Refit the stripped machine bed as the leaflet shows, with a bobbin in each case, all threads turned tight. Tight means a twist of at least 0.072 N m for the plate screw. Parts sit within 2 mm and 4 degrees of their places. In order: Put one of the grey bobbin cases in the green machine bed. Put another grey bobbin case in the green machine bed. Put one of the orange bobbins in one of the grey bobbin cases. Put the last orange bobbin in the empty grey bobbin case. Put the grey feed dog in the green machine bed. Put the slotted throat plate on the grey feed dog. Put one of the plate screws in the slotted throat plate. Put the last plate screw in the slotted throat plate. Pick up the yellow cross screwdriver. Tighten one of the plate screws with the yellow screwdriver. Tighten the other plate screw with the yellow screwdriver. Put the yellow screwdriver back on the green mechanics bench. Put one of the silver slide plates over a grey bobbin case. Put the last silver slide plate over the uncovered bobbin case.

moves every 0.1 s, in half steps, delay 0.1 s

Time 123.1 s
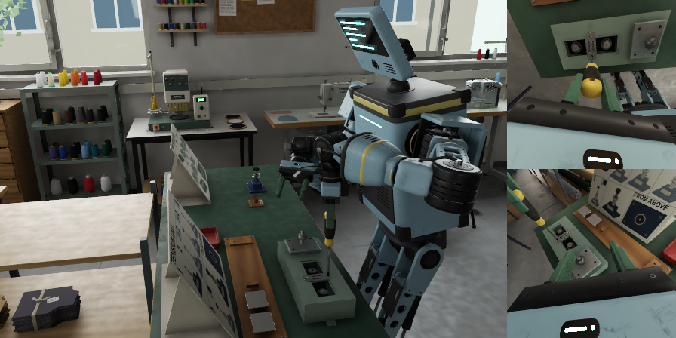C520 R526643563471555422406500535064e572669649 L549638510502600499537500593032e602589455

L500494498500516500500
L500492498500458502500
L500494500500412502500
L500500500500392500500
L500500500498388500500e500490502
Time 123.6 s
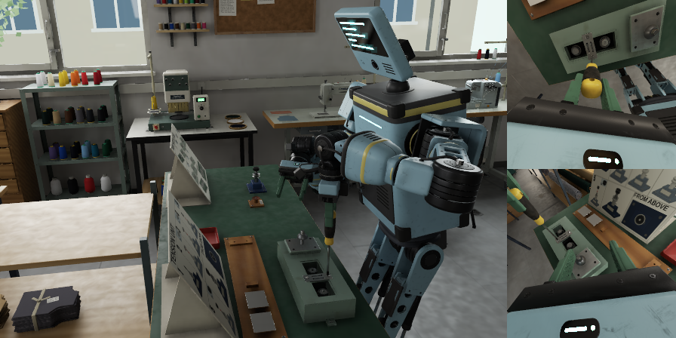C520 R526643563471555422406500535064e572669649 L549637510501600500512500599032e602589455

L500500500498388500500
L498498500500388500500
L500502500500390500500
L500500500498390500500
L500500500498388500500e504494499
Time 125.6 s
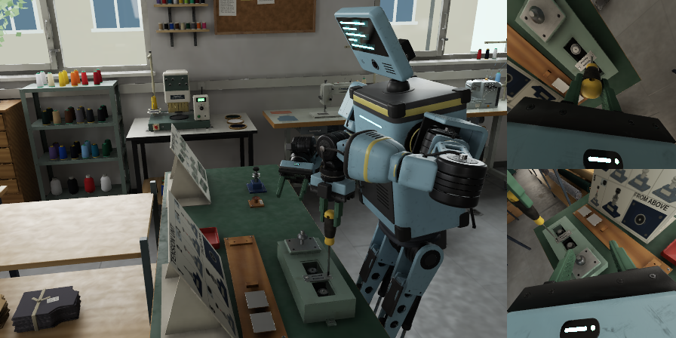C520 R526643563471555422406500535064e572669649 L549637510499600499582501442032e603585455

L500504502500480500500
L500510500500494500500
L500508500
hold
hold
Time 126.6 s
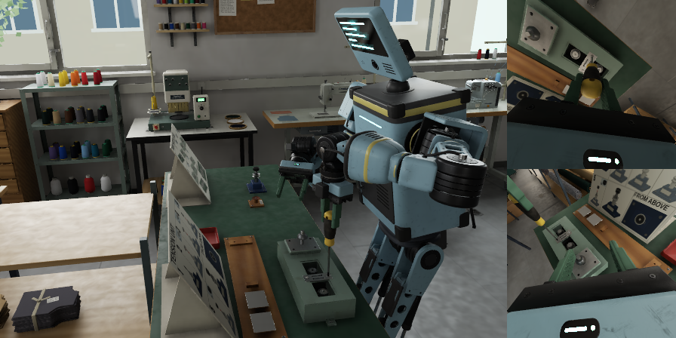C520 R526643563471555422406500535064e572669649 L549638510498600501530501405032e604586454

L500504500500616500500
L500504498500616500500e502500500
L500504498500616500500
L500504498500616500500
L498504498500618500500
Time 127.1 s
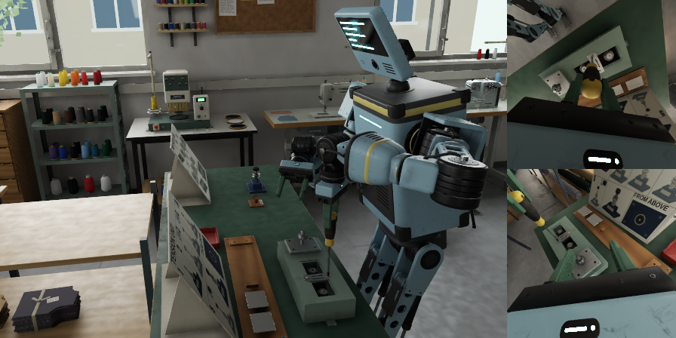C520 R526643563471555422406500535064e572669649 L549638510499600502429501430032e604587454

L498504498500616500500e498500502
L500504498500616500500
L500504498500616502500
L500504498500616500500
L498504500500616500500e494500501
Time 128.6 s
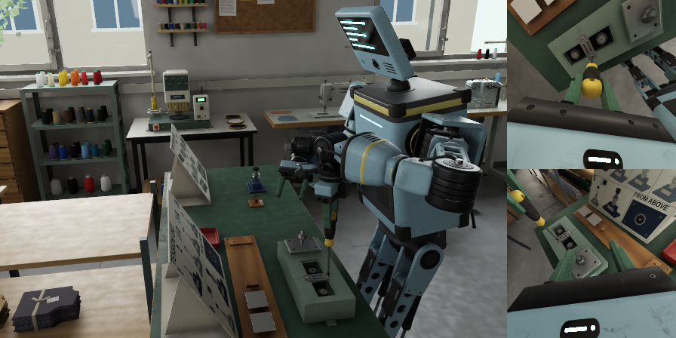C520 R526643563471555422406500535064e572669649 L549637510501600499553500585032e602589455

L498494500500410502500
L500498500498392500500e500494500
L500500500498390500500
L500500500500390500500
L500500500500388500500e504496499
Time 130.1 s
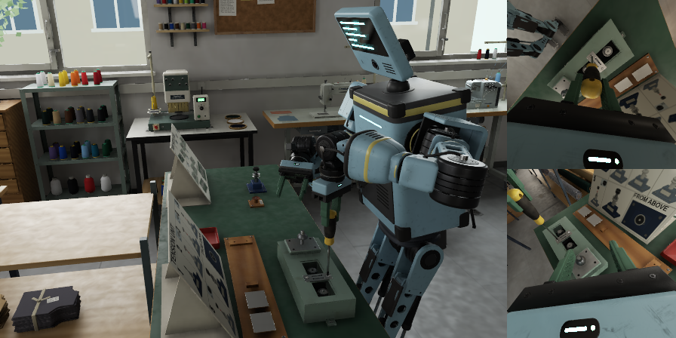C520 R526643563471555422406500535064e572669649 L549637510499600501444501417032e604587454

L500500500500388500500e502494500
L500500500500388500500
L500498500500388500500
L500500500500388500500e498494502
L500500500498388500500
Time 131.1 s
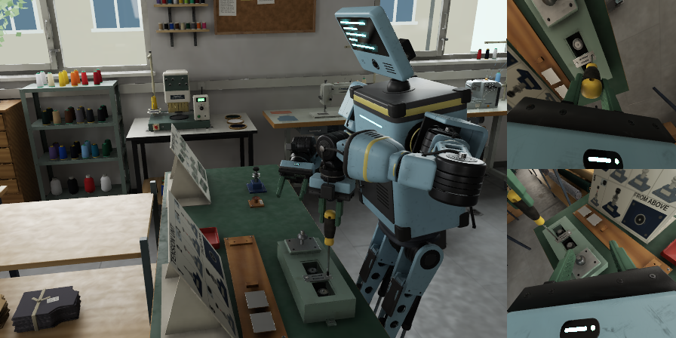C520 R526643563471555422406500535064e572669649 L549638510499600499589501454032e603586455

L500506500500500500500
hold
L500504500
L500504500500500500500
hold
L500504500500508500500
L500504500500544500500e505498497
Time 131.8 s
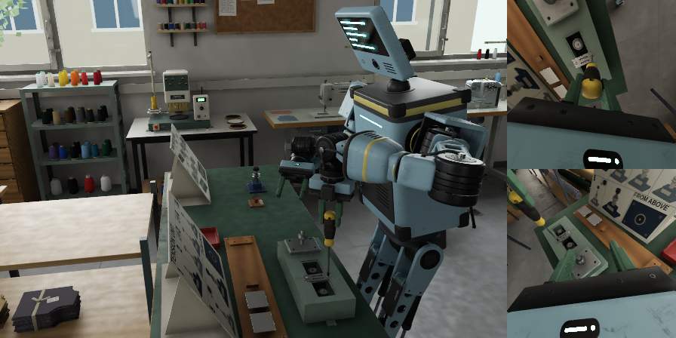C520 R526643563471555422406500535064e572669649 L549638510499600499588500453032e603586455

L500504498502584500500
L500504498502602500500
L500504500500606500500
L500504500500604500500e502498500
L500504498500606500500
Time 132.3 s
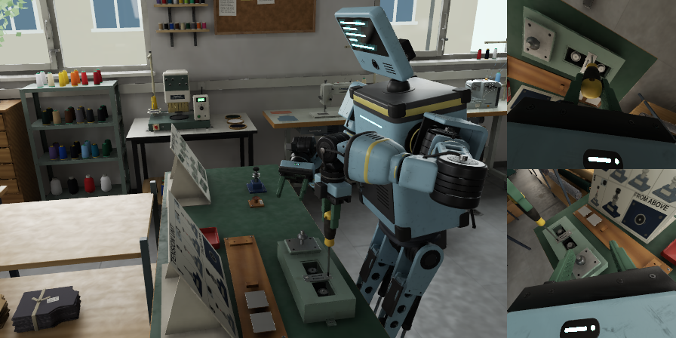C520 R526643563471555422406500535064e572669649 L549638510498600501518501402032e604586454

L500504498500606500500
L500504498500606500500
L500504498500604500500
L500504498500604500500e498496502
L500504500498606500500
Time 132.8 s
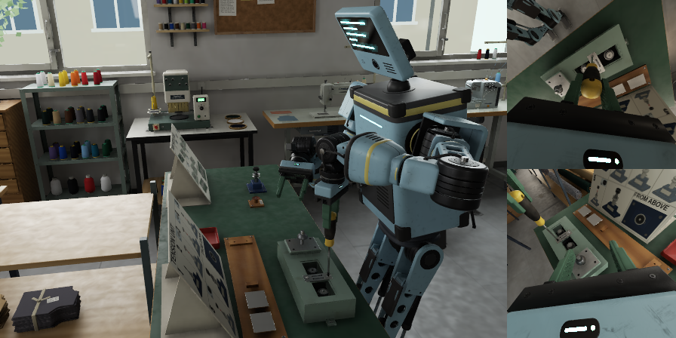C520 R526643563471555422406500535064e572669649 L549638510500600503428502431032e604587454

L500504500498606500500
L500504498500606500500
L501504496500602500500
L500504498500588502500
L500504498500576502500e500498500
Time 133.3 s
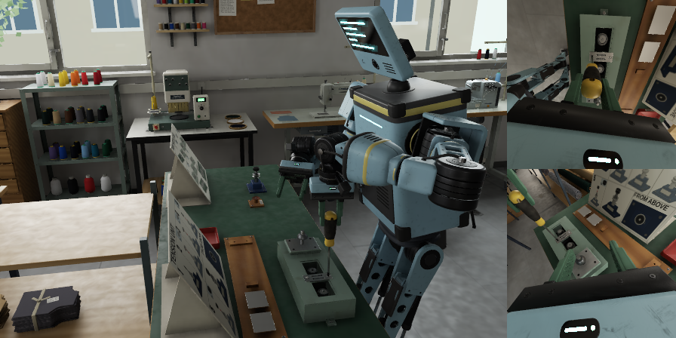C520 R526643563471555422406500535064e572669649 L549638510501600502402501517032e603588454

L498504500500570500500
L498504500500568500500
L500504500500568500500
L500504498500564502500
L500504498500542502500
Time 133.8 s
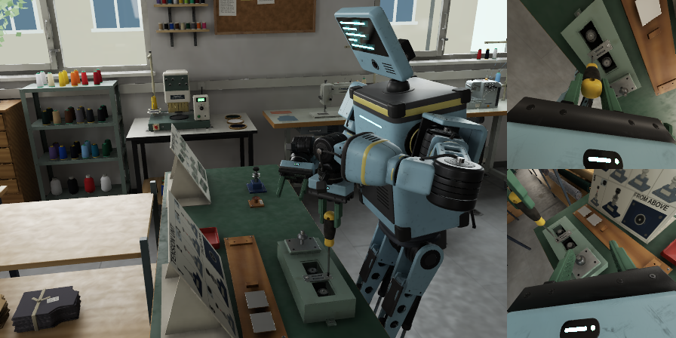C520 R526643563471555422406500535064e572669649 L549638510502600501429501570032e603588455

L500504500500518500500
hold
hold
L500496500500472500500
L500486500500438500500e502488500
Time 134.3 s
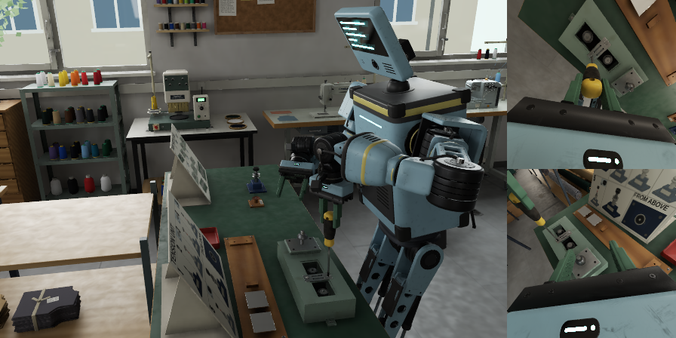C520 R526643563471555422406500535064e572669649 L549638510502600501427501569032e602588455

L496482499500414500500e502484502
L492484499498402500500
L490488499498396500500
L488496498500394500500
L486498498500396502500e496494501
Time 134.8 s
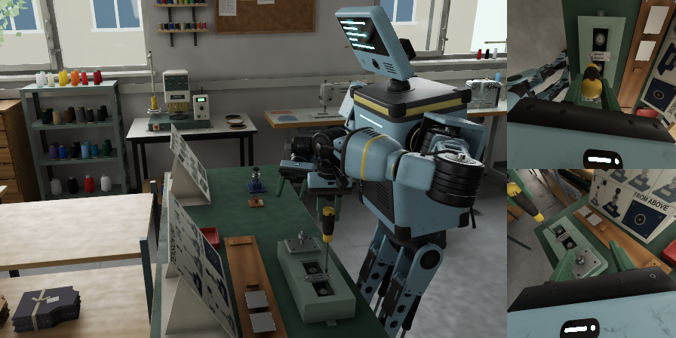C520 R526643563471555422406500535064e572669649 L547634510501600502401501484032e602586455

L486500498498396500500e493488503
L486500498500394500500
L486498498500396502500
L486502496500396500500
L486500498500396500500e491492505
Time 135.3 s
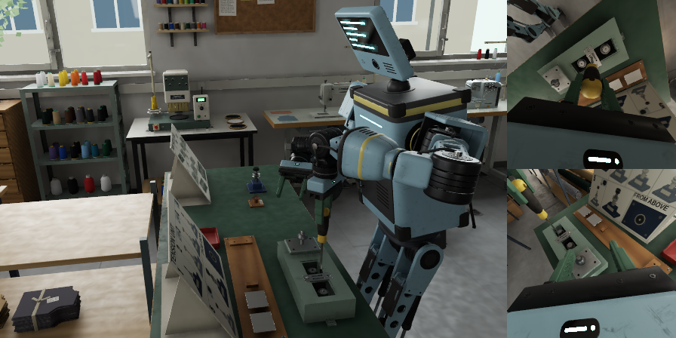C520 R526643563471555422406500535064e572669649 L543634509499600502460501408032e601585456

L486500498498396500500
L486498498498396500500
L486500498500394500500
L486500498500396502500e491492505
L486500496500396502500e491488505
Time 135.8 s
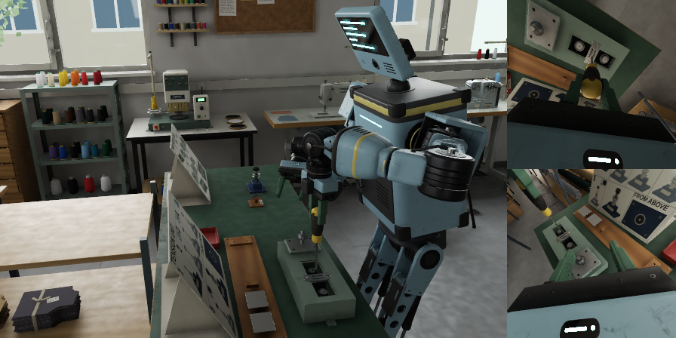C520 R526643563471555422406500535064e572669649 L539634508498600500556501417032e598583457

L486500496500396500500e491490505
L486500498500394500500
L486498498498396502500
L488502498498398500500
L490502499500404500500
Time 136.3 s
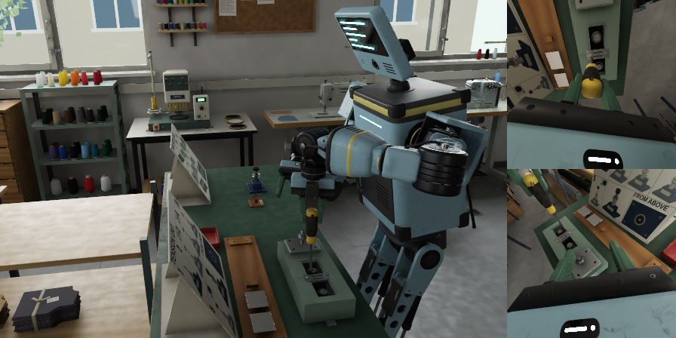C520 R526643563471555422406500535064e572669649 L536634508500600498600500501032e595582459

L490506499500428500500e493494503
L492510499500454500500
L496504499500478502500
L498500500
hold
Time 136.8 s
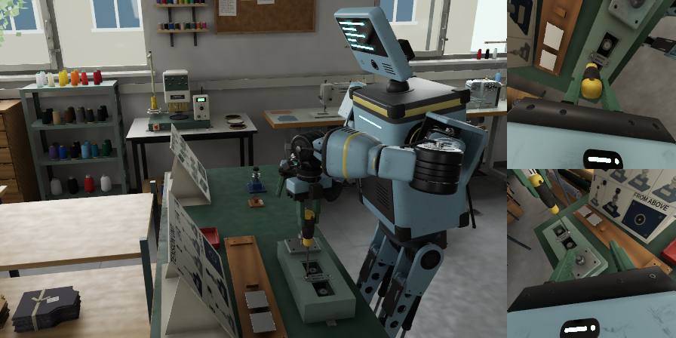C520 R526643563471555422406500535064e572669649 L534636507500600499592501539032e594581459

hold
L502502500
L502502502502500498500
hold
L500502500502500500500
L500504500
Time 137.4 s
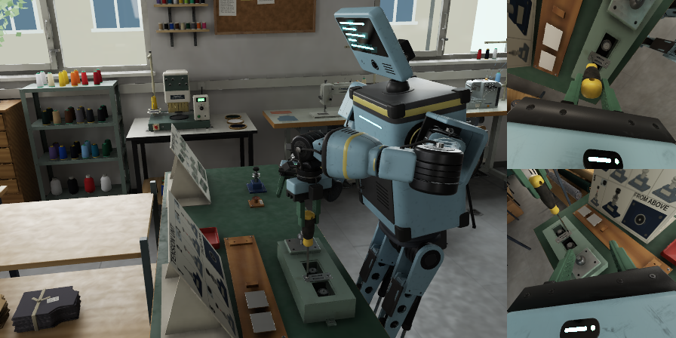C520 R526643563471555422406500535064e572669649 L534636508500600500592500539032e594581459

L502504500
L502506500
L500508500
L500508500
hold
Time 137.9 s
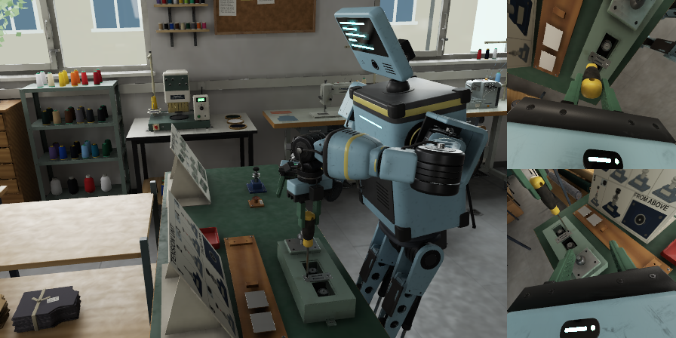C520 R526643563471555422406500535064e572669649 L534637507500600500592500539032e594582459

hold
L500508500500546498500
L500508500500594498500
L500506500500612498500e500502500
L502506500500612500500
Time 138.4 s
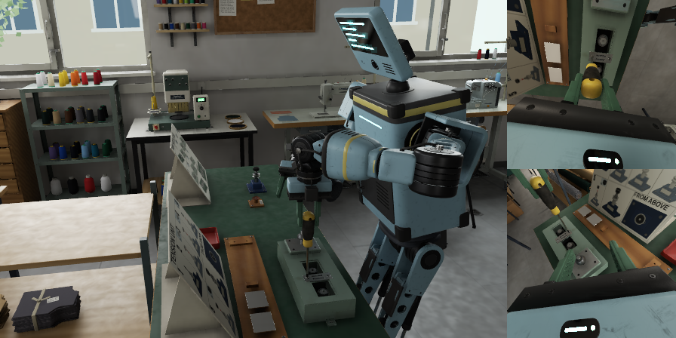C520 R526643563471555422406500535064e572669649 L534637508500600499599500484032e594582459

L502506500500614500500
L500506498500614498500
L500506498500614498500e500502500
L500506498500612498500
L502506500500614498500
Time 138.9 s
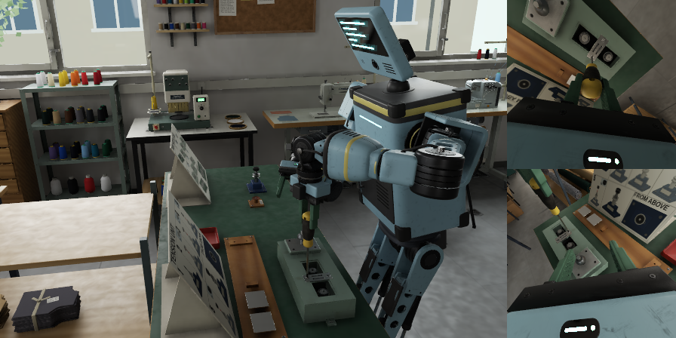C520 R526643563471555422406500535064e572669649 L534637508499600500534501406032e594584458

L502506498500614498500
L500506498500614498500e500502500
L500506498500612498500
L502506500500612500500
L502506498500614500500
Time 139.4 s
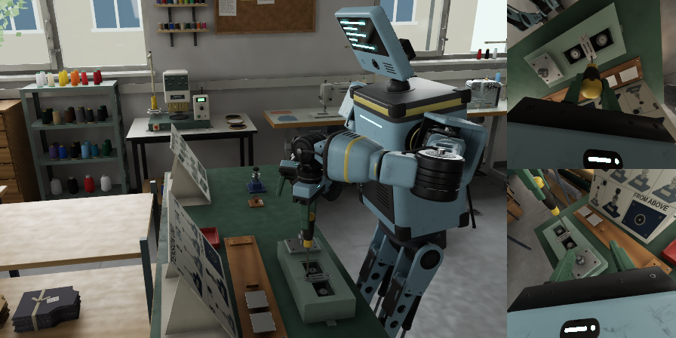C520 R526643563471555422406500535064e572669649 L534637508499600501434500425032e594585458

L500506498500614498500e498502500
L500506498500614498500
L500506498500614500500
L500506498500614500500e500502500
L500506498500612500500
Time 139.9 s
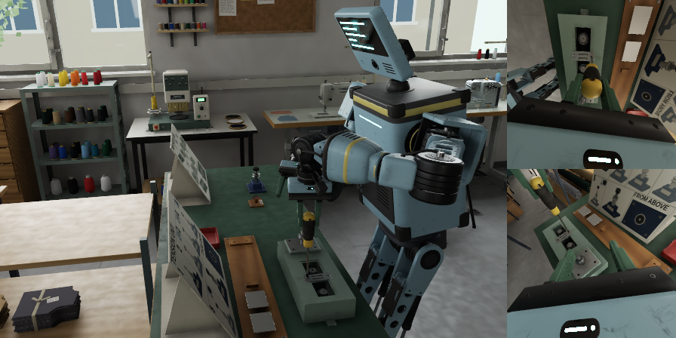C520 R526643563471555422406500535064e572669649 L534637508500600501403500523032e594586458

L500506500500614500500
L500506498500614500500
L500506498500614498500e498502502
L500506498500612498500
L500506500500612500500
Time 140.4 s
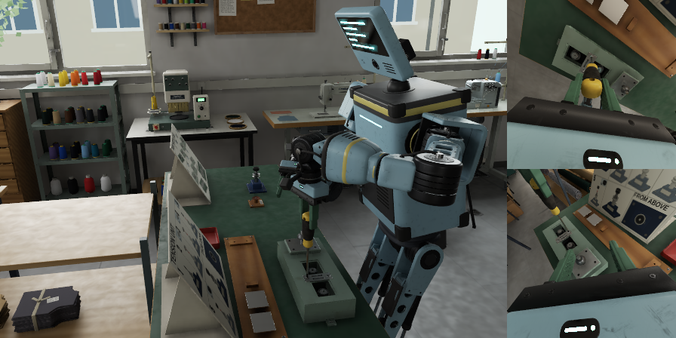C520 R526643563471555422406500535064e572669649 L534637508501600500473500596032e593587459

L500506498500614500500e498502500
L500504498500606498500
L500500498500566498500
L500494498500516500500
L500492500500456500500
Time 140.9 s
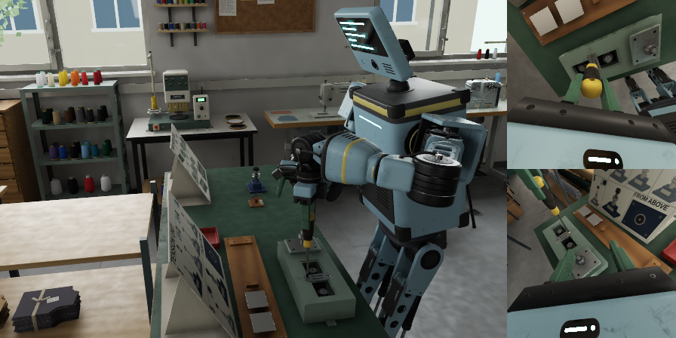C520 R526643563471555422406500535064e572669649 L534637507501600500542500591032e593587458

L500496500498410500500
L500500502498392500500e500492502
L500500500500390502500
L500498500500390502500
L500502500500388500500e500496500
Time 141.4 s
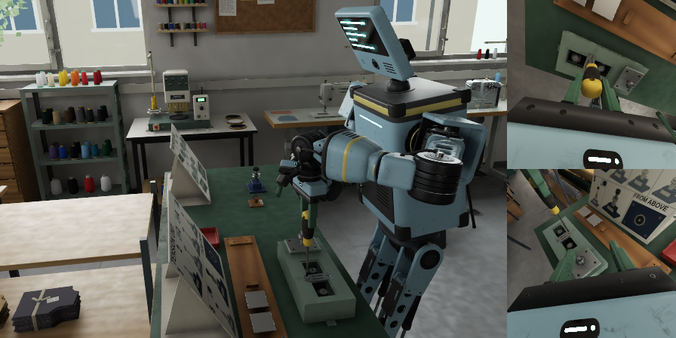C520 R526643563471555422406500535064e572669649 L534636507500600500449500586032e594586458

L500500500498388500500
L500498500498388500500
L500500502500388500500e502494500
L500500500500388502500
L500500500500388502500
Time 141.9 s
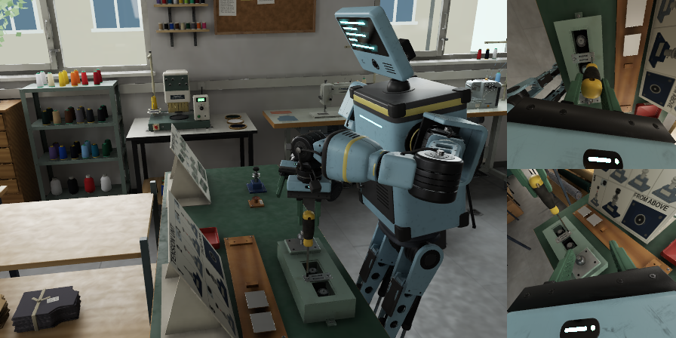C520 R526643563471555422406499535064e572669649 L534636508500600501400500497032e594585459

L500500500500388500500e500496500
L500500500500388500500
L500500500500388500500
L500500500500388500500e502490500
L500500500498388500500
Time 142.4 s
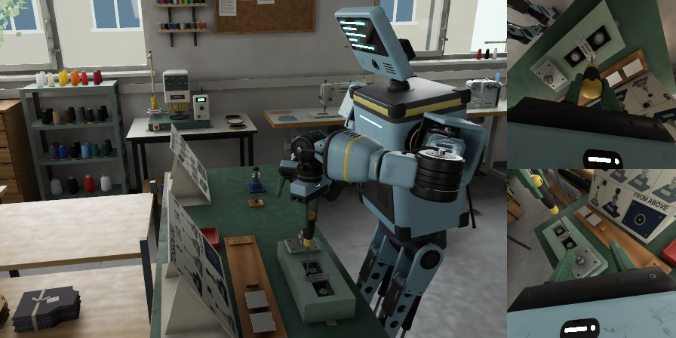C520 R526643563471555422406500535064e572669649 L534636507499600501455501411032e594584458

L500498500498388500500
L500500500500388502500
L500500500500388502500e500492502
L500500500500388500500
L500498502500388500500
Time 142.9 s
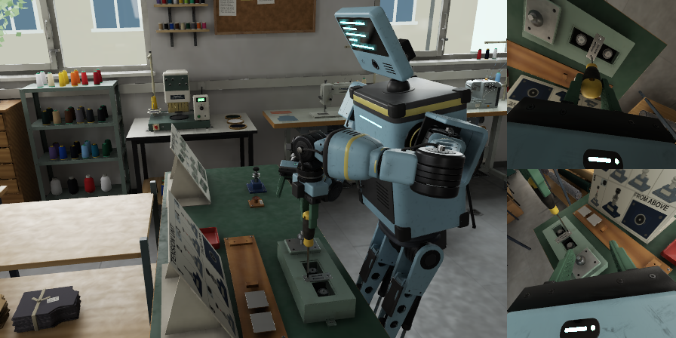C520 R526643563471555422406500535064e572669649 L534636508499600500557500418032e594582459

L500500500498394500500
L500502500498422502500
L500502500500454502500
L500506500500480500500e502494500
L500510500
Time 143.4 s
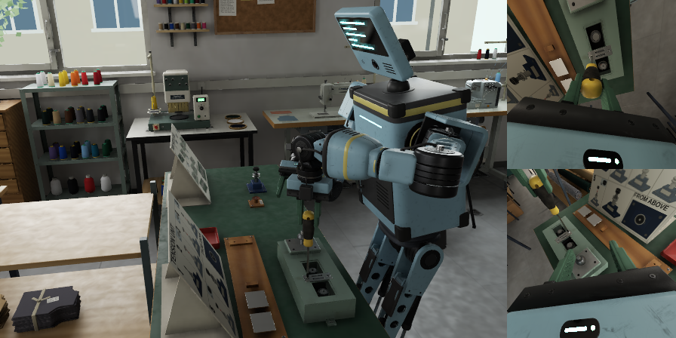C520 R526643563471555422406500535064e572669649 L534637508499600499594501466032e594582459

hold
hold
hold
hold
L500504498500550498500
L500504498500598498500
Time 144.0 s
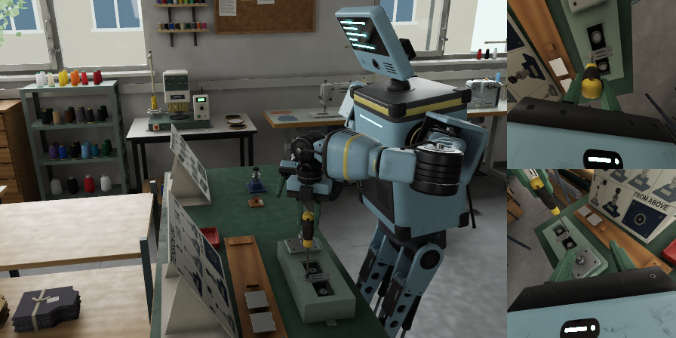C520 R526643563471555422406500535064e572669649 L534637508499600499592500462032e594582459

L502504498500614498500
L502504500500616498500e500502498
L502504500500616498500
L500504498500618498500
L502504498500618498500e500504500
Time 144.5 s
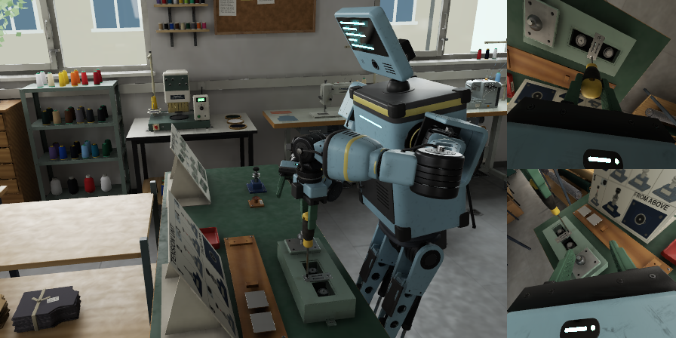C520 R526643563471555422406500535064e572669649 L534637508499600500510501401032e594584458

L502504498500616500500
L502504498500616500500
L500504498500616498500e498502502
L500504498498618498500
L500504500498618500500
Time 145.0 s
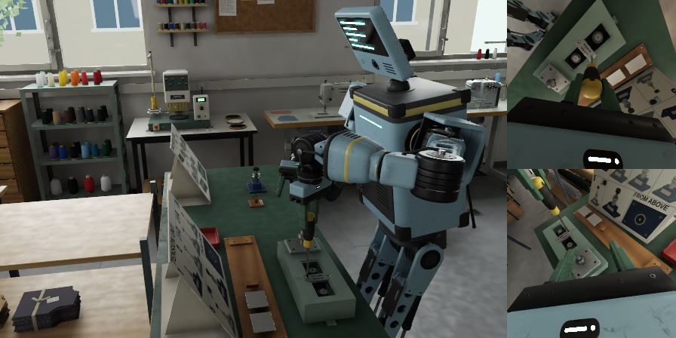C520 R526643563471555422406500535064e572669649 L534637508500600502416501446032e594585458

L500504498500616500500
L500504498500616500500e498502500
L500504498500616500500
L500504500500616500500
L500504498500616498500e498502502
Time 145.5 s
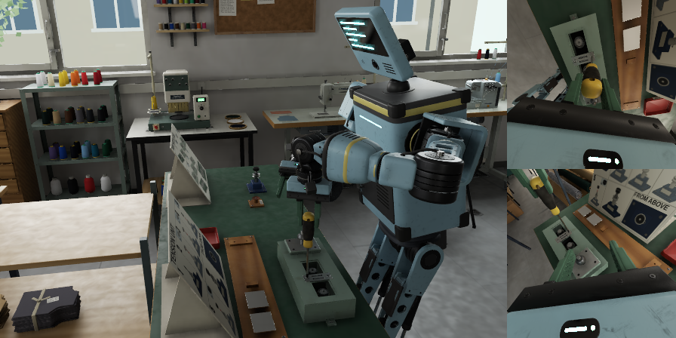C520 R526643563471555422406500535064e572669649 L534637508500600501414500551032e594586458

L500504498500616498500
L500504498500616500500
L500504500500616500500e498502500
L500504498500616498500
L500504498500608498500
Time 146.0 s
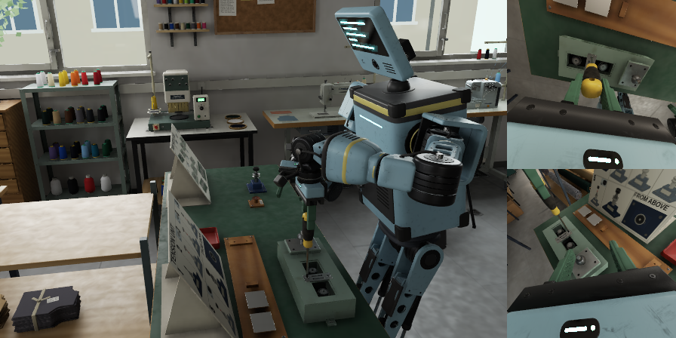C520 R526643563471555422406500535064e572669649 L534637508501600500506500600032e593587459

L500498498500566500500
L502494500500514500500
L500492500498456500500
L500494500498412500500e500490502
L500498500500394500500
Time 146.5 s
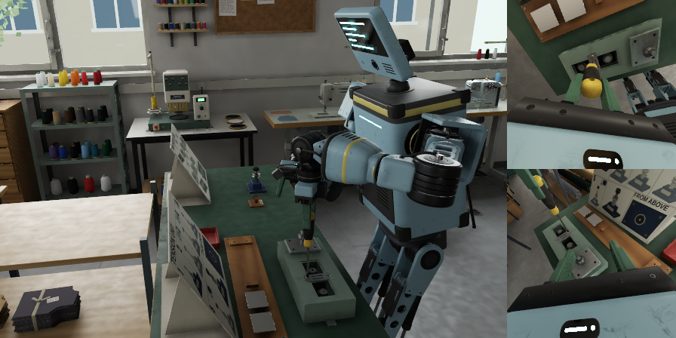C520 R526643563471555422406500535064e572669649 L534636507501600499521500598032e593586459

L500500500500390502500
L500502500500388500500e500494500
L500500500500388500500
L500498502498388502500
L500498502498388502500e502494500
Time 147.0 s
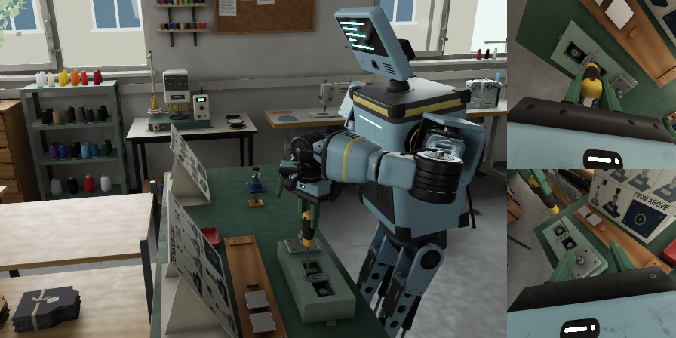C520 R526643563471555422406500535064e572669649 L534636507501600501425500566032e594586458

L500500500500388500500
L500500500500388500500
L500502500500388500500e500492502
L498500500500388500500
L500498500498390500500
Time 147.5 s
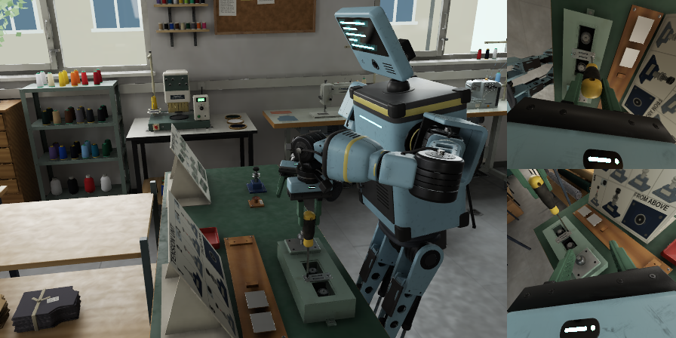C520 R526643563471555422406500535064e572669649 L534636508500600501406500466032e594584458

L500500500498388500500
L500500500500388502500e502494500
L500500500500388502500
L500498500500388500500
L500500500500388500500e498494502
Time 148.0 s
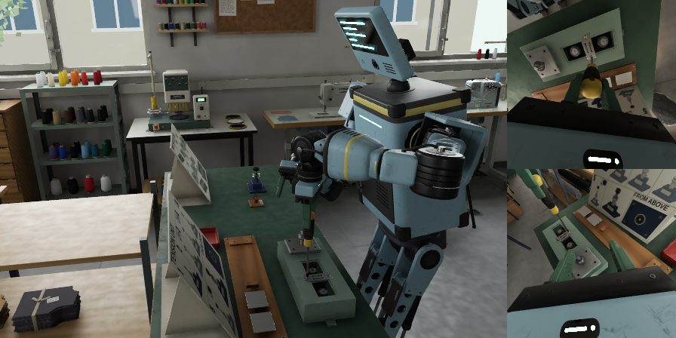C520 R526643563471555422406500535064e572669649 L534636508499600500484500401032e594583459

L500500500498388500500
L500500500498390502500
L500500500500390502500e500492502
L500500500500394500500
L500500500500422500500
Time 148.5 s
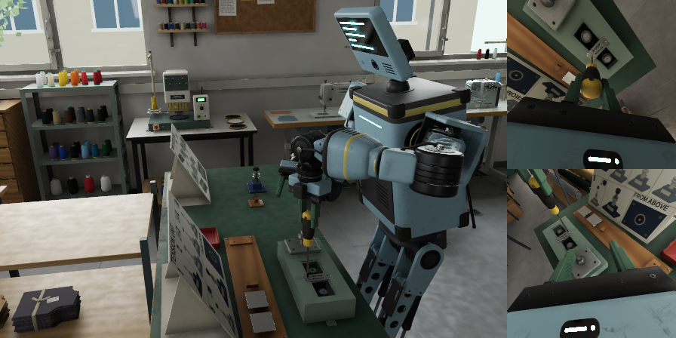C520 R526643563471555422406500535064e572669649 L534636508500600500578500438032e594581459

L500502500500454502500
L500506500500480500500
L500508500500494500500
L500508500
hold
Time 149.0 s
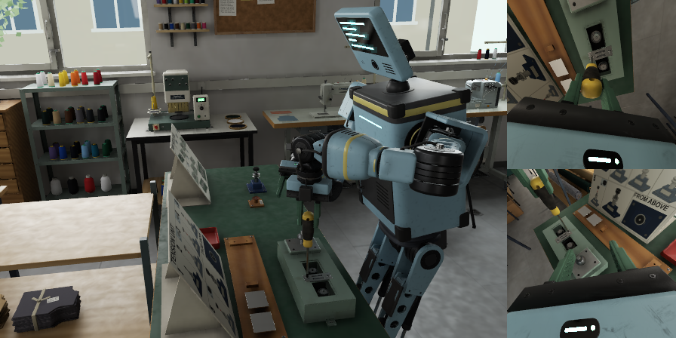C520 R526643563471555422406500535064e572669649 L534637508499600500594500465032e594582459

hold
L500504500500550498500
L500504498500598498500e502504498
L502504498500614498500
L502504498500616500500
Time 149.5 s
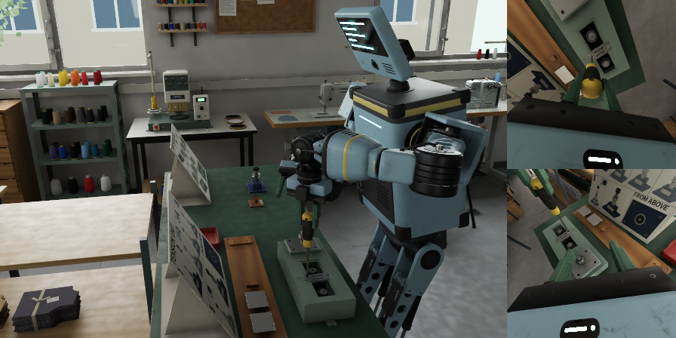C520 R526643563471555422406500535064e572669649 L534637508499600500568501427032e594583459

L502504500500616498500e500502500
L500504500500616498500
L500504500500618498500
L502504498500616498500e498504500
L502504498500614500500
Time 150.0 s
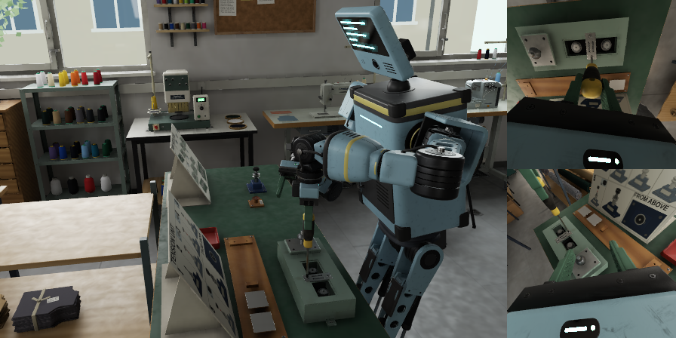C520 R526643563471555422406500535064e572669649 L534637508499600501465501406032e594584458

L502504498500616500500
L500504498500616498500e498502502
L500504498500614498500
L500504500498616500500
L500504500500616500500
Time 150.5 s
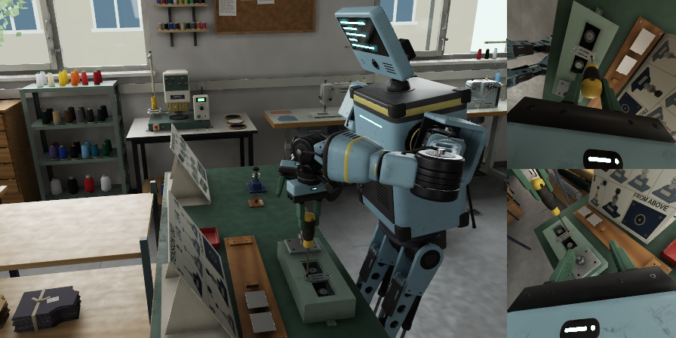C520 R526643563471555422406500535064e572669649 L534637508500600501401500487032e594585458

L500504498500616498500e498500500
L500504498500616498500
L502504498500614500500
L502504498500614500500
L500504498500614498500e498500502
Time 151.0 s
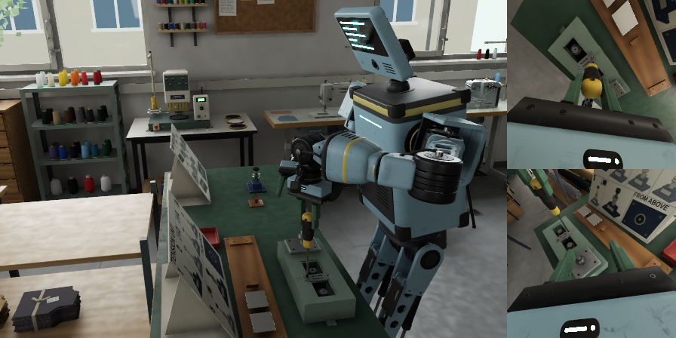C520 R526643563471555422406500535064e572669649 L534637508500600501443500582032e594587458

L500504498500616498500
L500504500500616498500
L500504500500608498500
L500498498500566500500e500496500
L500494498500514500500
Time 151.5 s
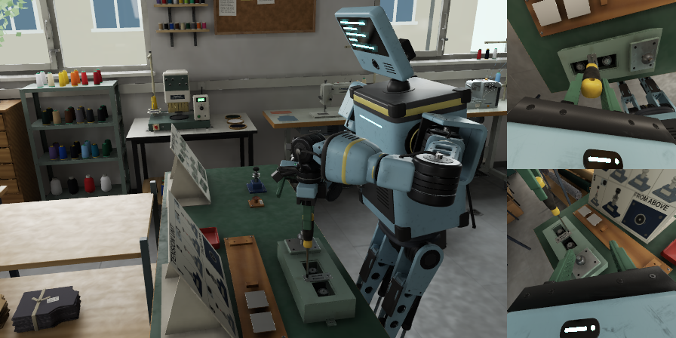C520 R526643563471555422406500535064e572669649 L534637508501600500541500591032e593587459

L500492500500456500500
L500494500498412500500
L500498500498392500500e500494502
L500500500500388500500
L500498500500388502500
